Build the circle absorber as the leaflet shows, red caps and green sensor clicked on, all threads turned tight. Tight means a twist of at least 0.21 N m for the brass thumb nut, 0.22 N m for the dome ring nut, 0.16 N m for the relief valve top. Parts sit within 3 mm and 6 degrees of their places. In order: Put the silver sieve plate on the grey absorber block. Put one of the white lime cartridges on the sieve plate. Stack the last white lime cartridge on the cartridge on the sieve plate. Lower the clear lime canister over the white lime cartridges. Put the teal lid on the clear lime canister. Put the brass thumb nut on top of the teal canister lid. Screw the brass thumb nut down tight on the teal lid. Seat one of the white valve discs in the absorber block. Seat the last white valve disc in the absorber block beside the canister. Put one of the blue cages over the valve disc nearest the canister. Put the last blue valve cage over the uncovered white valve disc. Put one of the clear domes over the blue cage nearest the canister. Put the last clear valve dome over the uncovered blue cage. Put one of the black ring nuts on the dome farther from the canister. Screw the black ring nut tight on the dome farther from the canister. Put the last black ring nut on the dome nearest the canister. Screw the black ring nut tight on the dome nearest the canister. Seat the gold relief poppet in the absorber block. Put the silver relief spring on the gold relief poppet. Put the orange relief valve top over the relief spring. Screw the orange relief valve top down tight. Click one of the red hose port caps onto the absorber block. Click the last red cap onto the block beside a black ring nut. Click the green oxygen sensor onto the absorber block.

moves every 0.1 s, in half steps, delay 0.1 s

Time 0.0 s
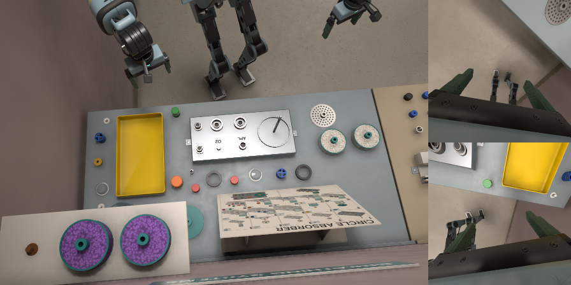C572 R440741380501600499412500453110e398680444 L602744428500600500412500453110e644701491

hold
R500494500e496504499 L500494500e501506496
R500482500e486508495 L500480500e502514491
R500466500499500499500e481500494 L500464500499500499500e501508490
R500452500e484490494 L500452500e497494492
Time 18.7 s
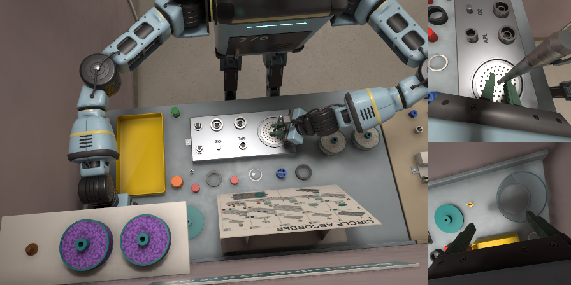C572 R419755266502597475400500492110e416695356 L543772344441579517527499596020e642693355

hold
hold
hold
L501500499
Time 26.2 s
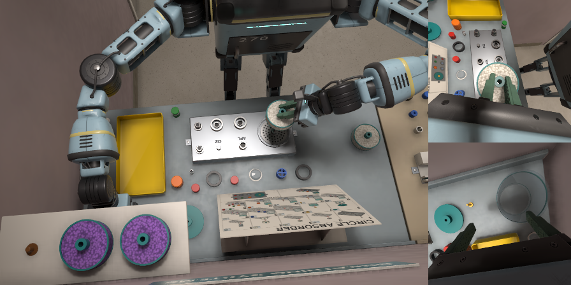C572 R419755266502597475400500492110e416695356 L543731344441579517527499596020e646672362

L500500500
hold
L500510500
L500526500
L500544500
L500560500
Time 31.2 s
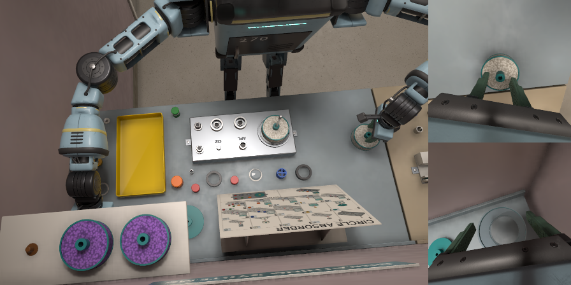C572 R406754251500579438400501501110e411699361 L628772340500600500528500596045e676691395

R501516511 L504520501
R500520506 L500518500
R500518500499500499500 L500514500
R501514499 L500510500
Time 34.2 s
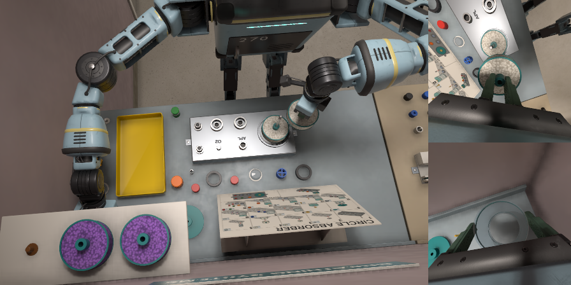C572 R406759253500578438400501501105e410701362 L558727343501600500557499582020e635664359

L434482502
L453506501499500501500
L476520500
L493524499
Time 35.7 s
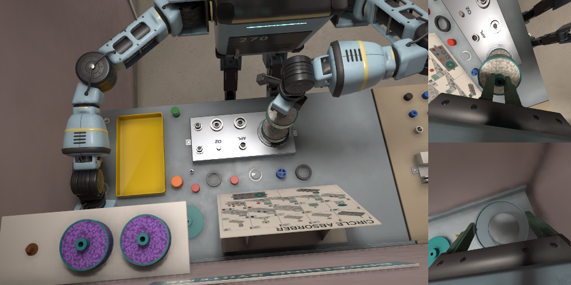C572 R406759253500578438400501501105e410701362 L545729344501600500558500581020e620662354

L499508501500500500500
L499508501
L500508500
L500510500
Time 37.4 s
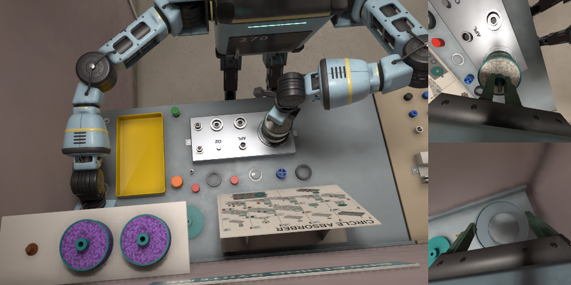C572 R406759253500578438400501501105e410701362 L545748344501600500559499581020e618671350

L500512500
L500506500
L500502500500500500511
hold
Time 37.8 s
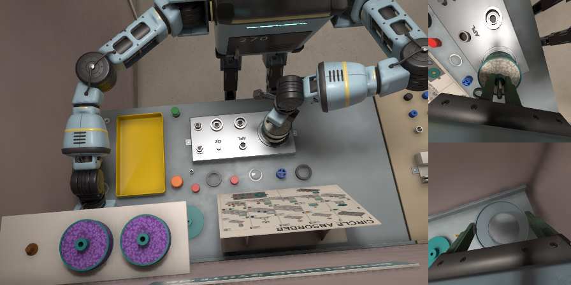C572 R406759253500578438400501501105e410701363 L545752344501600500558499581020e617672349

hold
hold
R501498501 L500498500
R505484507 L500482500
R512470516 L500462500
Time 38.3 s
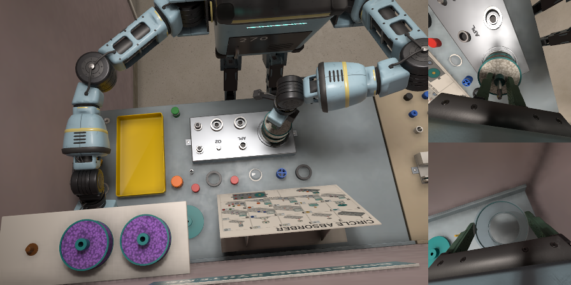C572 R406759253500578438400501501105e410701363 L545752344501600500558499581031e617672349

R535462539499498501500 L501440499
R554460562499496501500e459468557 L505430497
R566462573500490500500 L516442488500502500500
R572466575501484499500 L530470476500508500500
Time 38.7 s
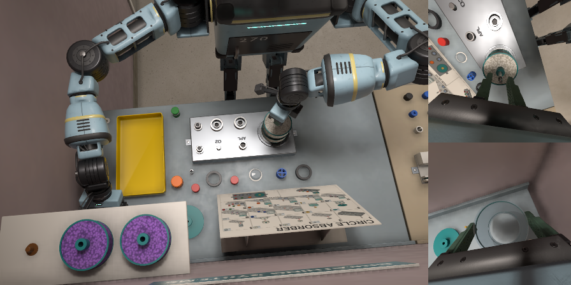C572 R413752261500578437400500500105e404696371 L545740343501600500558499581031e619667352

R576472574501478499500 L543502461500524500500
R580468569500474500500 L551522452500542500500
R584468568500470500500 L553528453501556499500
R587466565500468500500 L550526456500564500500
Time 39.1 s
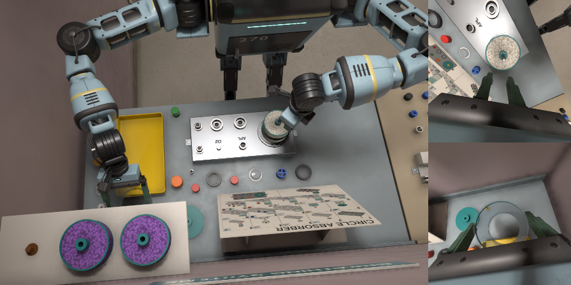C572 R430745277510578438401500485105e397695383 L554738335501600500572499569031e627669353

R588468563500468500500 L549526458500568500500
R592468559501468499500 L549526458500568500500
R595470556503468500500 L547526459500568500500e524524506
R596468554500468500500 L546526458500568500500e522522506
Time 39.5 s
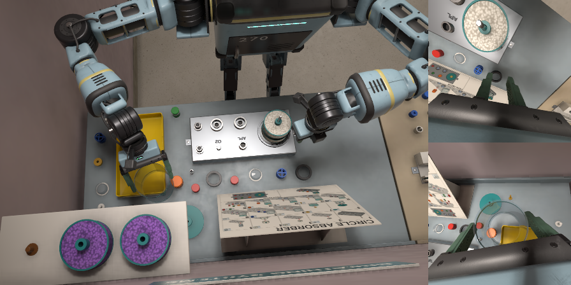C572 R449738291524578442407500462105e395694388 L565744326501600500597499526031e635677354

R596468551500468500500 L546526458500568500500e522524506
R595468550501468499500e509482478 L549526458500566500500e523526507
R595470550500468500500e513478474 L549526458500566500500e519524506
R598468550500470500500 L549526458500568500500e514522505
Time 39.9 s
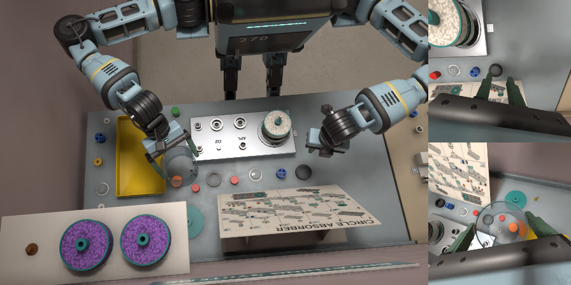C572 R470731303536579450419500441105e396692385 L575750316501600500597500475031e640682356

R596468551500470500500 L551530455500564500500
R595470550501468499500 L554534452500556500500
R595468550501468499500 L545538459500538500500
R593468552500470500500 L532540470500518500500
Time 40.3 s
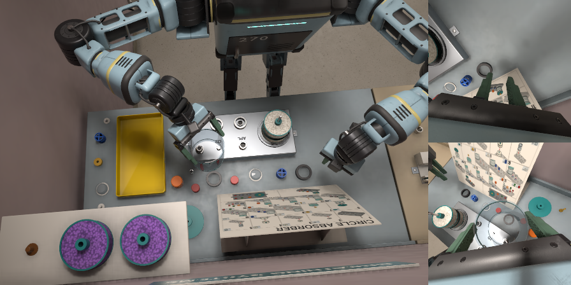C572 R492724314547579460435500424105e401687377 L587757306500600501575500434031e644688357

R593468552500470500500e541468448 L519536485
R593468552500470500500e548466446 L508526494
R593470552500470500500e551468446 L501514499
R592470550499474499500e555464450
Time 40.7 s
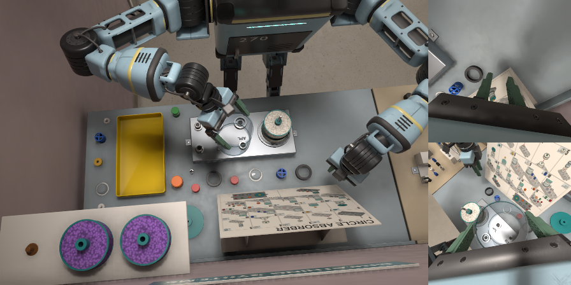C572 R513717326555579472454500411105e410681365 L591764302500600501569500428031e644693356

R592470550501478499500e564462450
R592468550500484500500e574460451
R588478546500490500500e574464456
R580486540e569466465
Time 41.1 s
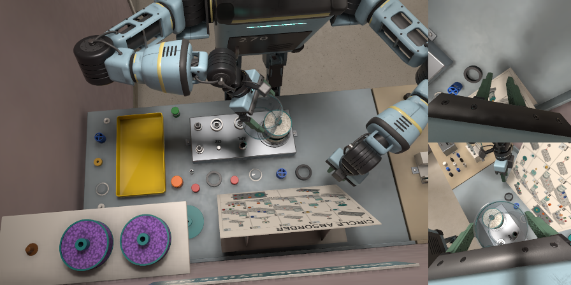C572 R533711337558579482470500405105e425673354 L591765302500600501570500428031e644693356

R555510528500498497500e551482476
R529532515
R510550507
R501564501
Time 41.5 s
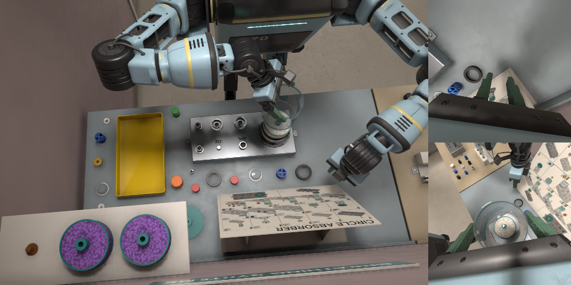C572 R546712343560578482472499404105e436668348 L591764302500600500570500428031e644692356

R499552499
R499534499
R499518501
R499508501
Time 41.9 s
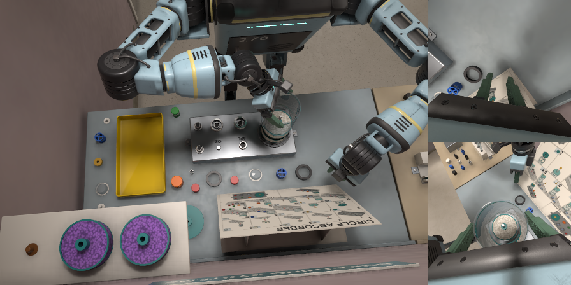C572 R546724343560578483472500404105e437674345 L591765302500600501570500428031e644693356

hold
hold
hold
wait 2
R503504497
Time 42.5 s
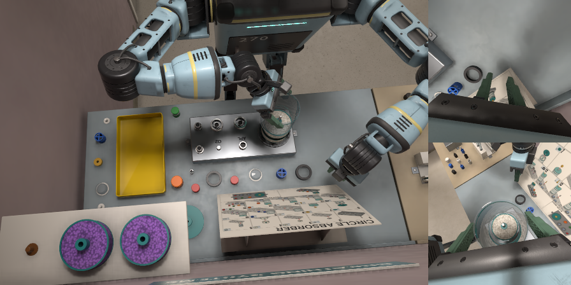C572 R546725343560578483472500404105e437675345 L591765302500600501570500428031e644693356

R505512494
R505526497
R503536500e504516493
R500548500e504520493
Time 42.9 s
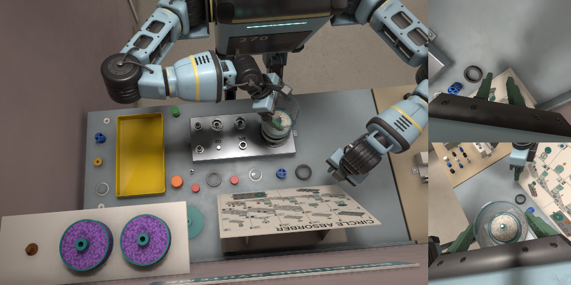C572 R547729343560578483472500404105e438677344 L591765302500600501570500428031e644693356

R499556501501500499500
R499552501
R500544500
R500532500
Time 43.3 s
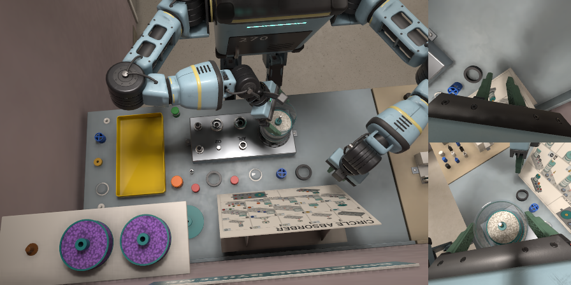C572 R547740343560578483472501404105e439683342 L591765302500600501570500428031e644693356

R500522500
R500512500
R500506500
hold
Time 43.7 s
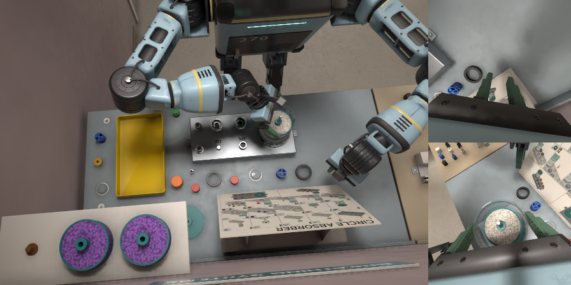C572 R547745343560578483472501404105e439688341 L591765302500600501570500428031e644693356

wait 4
R500502500
R500506500499500499500
R500508500
R497508500
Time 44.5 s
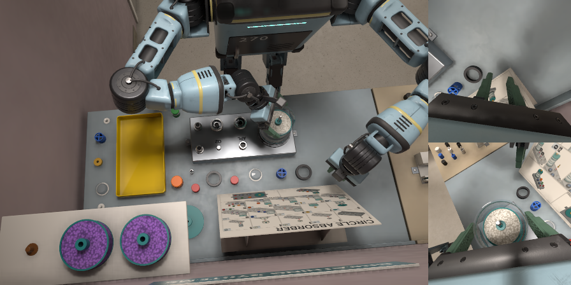C572 R547746343560578483472500404105e439688341 L591765302500600501570500428031e644693356

R499508501
R500508500
R500508500
R500508500
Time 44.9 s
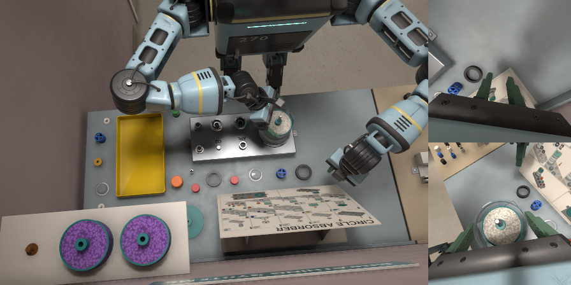C572 R547748343561578483472500404105e439690341 L591765302500600501570500428031e644693356

R500506500
hold
hold
hold
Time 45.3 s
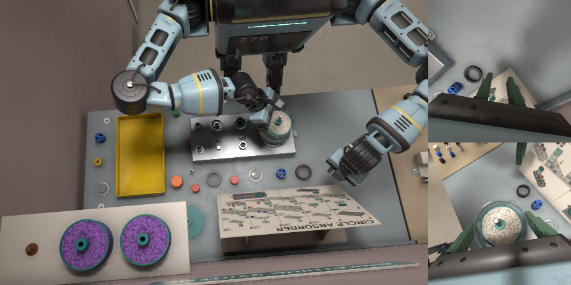C572 R547749342561578483472500404105e439691341 L591765302500600501570500428031e644693356

R500500500500500500510
hold
hold
hold
R492492503
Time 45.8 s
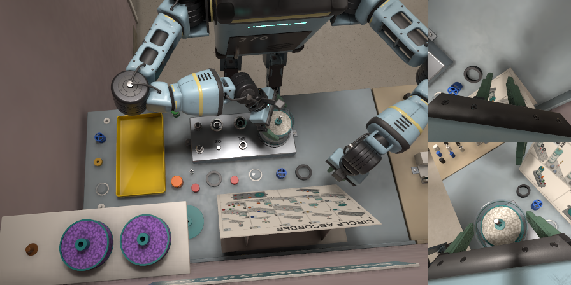C572 R547749342561578483472500404110e439691341 L591765302500600501570500428031e644693356

R478480507
R468470509
R468464506e464466522
R463468496500500500497
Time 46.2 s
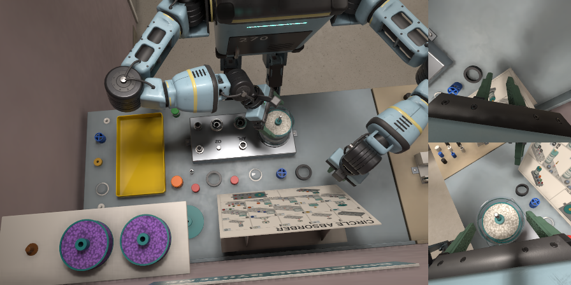C572 R543745344561578482472500404110e434689344 L591765302500600501570500428031e644693356

R449480482501500501500
R432496465502502504493
R418514456503504508500
R415526448505506515492
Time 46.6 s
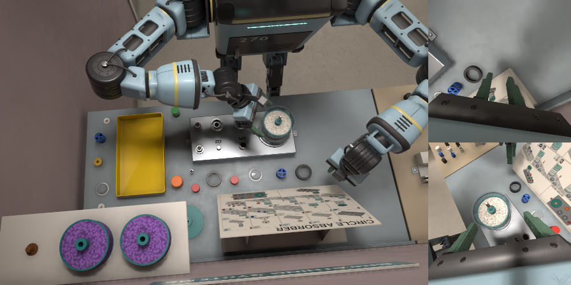C572 R532741340560578482471500404100e423685352 L591765302500600501570500428031e644693356

R416530438507510519500e470498530
R420534431507512522492e484496518
R425534425508512524500e496498504
R429534420510512525492e507500493
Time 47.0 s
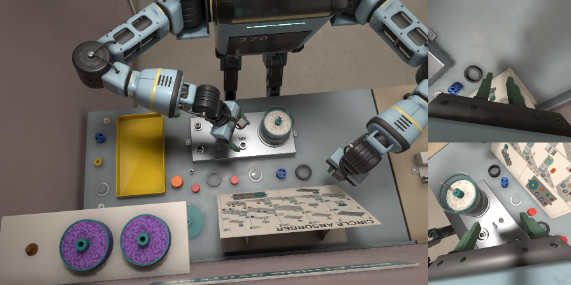C572 R513747327548586482465500406084e415685359 L591765302500600500570500428031e644693356

R435532417508514524500e518500483
R439532416510514522492e522502479
R439532416511512523500e531502471
R440532417511512523493e537502468
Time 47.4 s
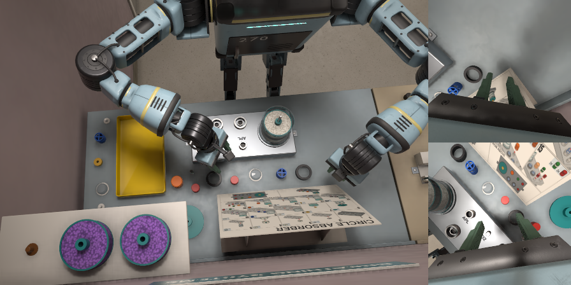C572 R498754309531594486456501410068e417686356 L591765302500600501570500428031e644693356

R442532415510514522500e541508467
R442530415511514521495e549510463
R442530415513512522500e556516462
R443532417511510521500e563522460
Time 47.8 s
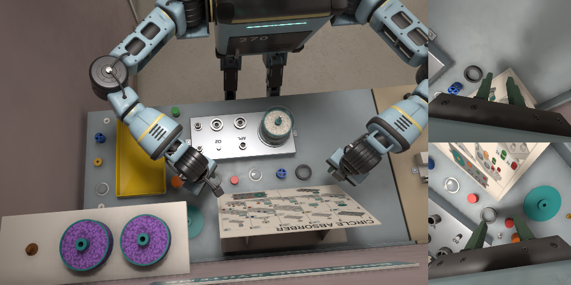C572 R485761290514599493447501415056e427687348 L591764302500600500570500428031e644692356

R446534419508508515500e563530463
R451536426505506510500e561536468
R460540440503504505500
R471538455
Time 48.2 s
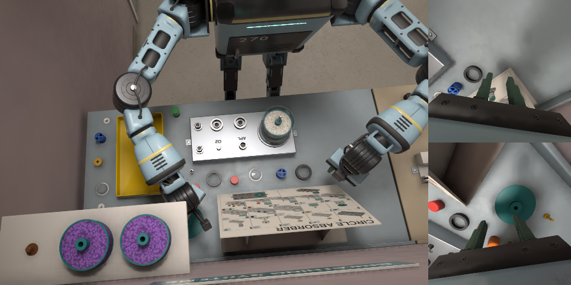C572 R473768273502600500442501419056e440694340 L591765302500600501570500428031e644693356

R486534474
R494524489
R498510496
hold
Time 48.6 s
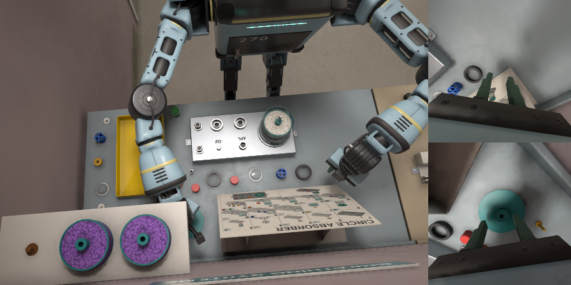C572 R468775266501600501441501419056e448701337 L591765302500600501570500428031e644693356

hold
hold
hold
R500506494500502500500
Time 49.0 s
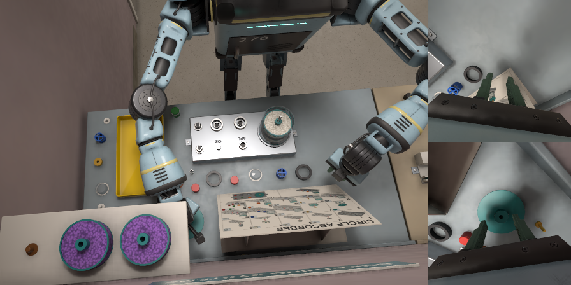C572 R469776266501600500441501419056e448701337 L591765302500600501570500428031e644693356

R501514490499502501493
R504520493
R501518496500500500491
R501514499 L500500500
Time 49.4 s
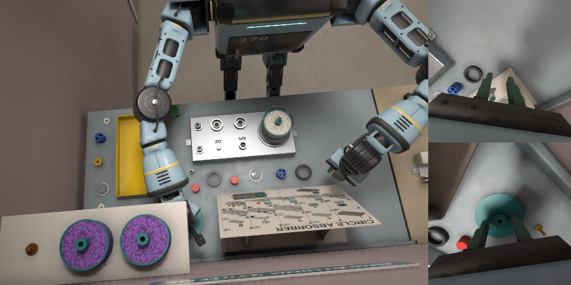C572 R469779264500600500441500419046e450703337 L591765302500600501570500428031e644693356

R500510500
hold
hold
R499500499500500500476
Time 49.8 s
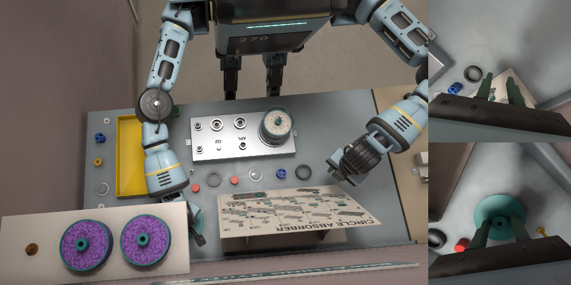C572 R469780264501600500441500419046e451705337 L591765302500600501570500428031e644693356

hold
hold
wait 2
R501500501500500500492
hold
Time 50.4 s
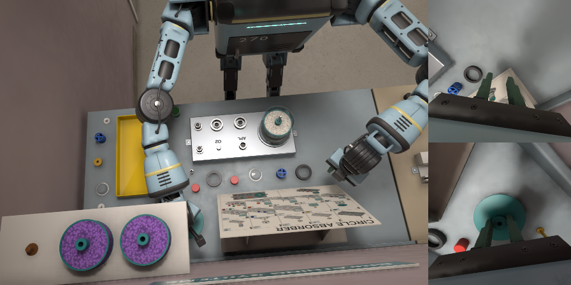C572 R469780264501600500441500419030e452705337 L591765302500600501570500428031e644693356

hold
hold
R500480500
R500460503
R503442511
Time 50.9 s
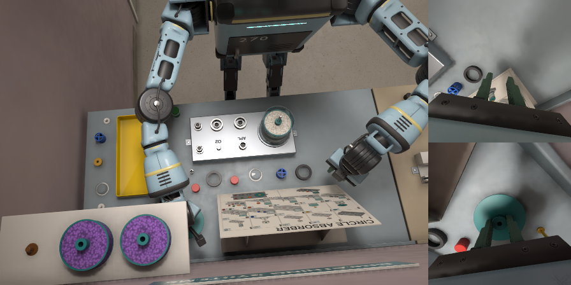C572 R469779264501600500441500419030e451704337 L591765302500600501570500428031e644693356

R510436522e465446512
R515438535
R520446550
R525454565
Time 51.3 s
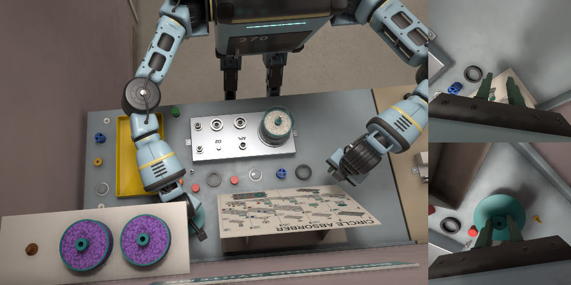C572 R471766269501600499441500419030e443693339 L591765302500600501570500428031e644693356

R532458575500500500500
R543464578e466460523
R551464578
R561464576
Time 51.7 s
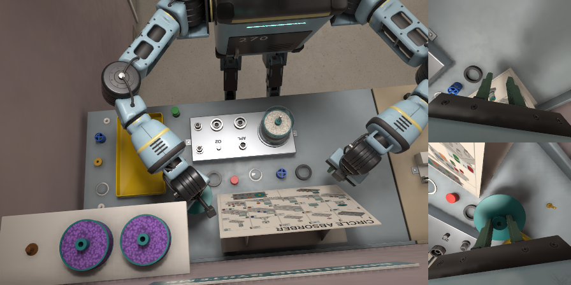C572 R478757285500600499441499419030e433684345 L591765302500600501570500428031e644693356

R566464573
R572464567
R574462564e522468496
R576464562e529464494
